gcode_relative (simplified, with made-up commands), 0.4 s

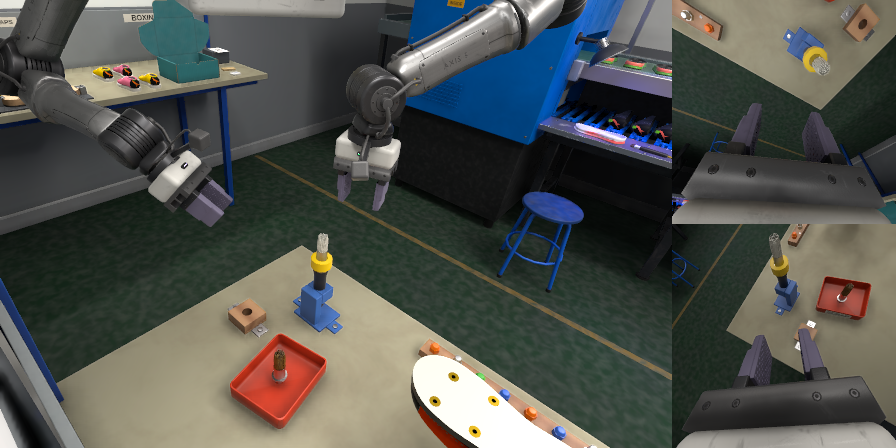R 256 -174 1045, 44 62 -64, 82 -57 0, 36. L 372 49 1092, 0 0 -100, -76 -65 0, 52. Base. Camera 858 -296 1430, -71 43 -56, 47 88 8

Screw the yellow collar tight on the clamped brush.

T2 G91 G1 X0.4 Y1.3 Z0.4
